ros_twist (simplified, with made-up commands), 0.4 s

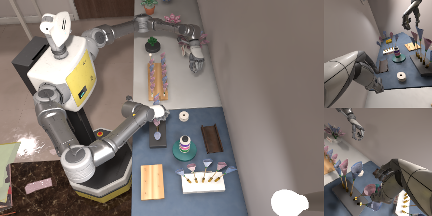R 525 -38 283, -6 21 -98, 80 60 7, 47, tips 13 19 134, 26 82 136, 7 82 135, -11 43 71. L 622 366 244, -4 -34 -94, -64 73 -24, 4, tips 17 -36 122, 18 -65 124, 7 -47 80, -11 -44 71. Base. Camera 811 -779 1397, -20 57 -79, 96 29 -3

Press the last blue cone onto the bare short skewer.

right_twist: {linear: {x: -0.009, y: 0.006, z: -0.068}, angular: {x: 0.03, y: 0.01, z: 0.00}}
right_gripper: {position: 0.047}
right_thumb: {thumb_x: 0.000, thumb_y: 0.000, thumb_z: 0.000}
right_index: {index_x: 0.000, index_y: 0.000, index_z: 0.000}
right_middle: {middle_x: 0.000, middle_y: 0.000, middle_z: 0.000}
right_ring: {ring_x: 0.000, ring_y: 0.000, ring_z: 0.000}
left_twist: {linear: {x: 0.000, y: -0.001, z: 0.001}, angular: {x: 0.00, y: 0.00, z: 0.00}}
left_gripper: {position: 0.004}
left_thumb: {thumb_x: 0.000, thumb_y: 0.000, thumb_z: 0.000}
left_index: {index_x: 0.000, index_y: 0.000, index_z: 0.000}
left_middle: {middle_x: 0.000, middle_y: 0.000, middle_z: 0.000}
left_ring: {ring_x: 0.000, ring_y: 0.000, ring_z: 0.000}
cmd_vel: {linear: {x: 0.000, y: 0.000}, angular: {z: 0.000}}
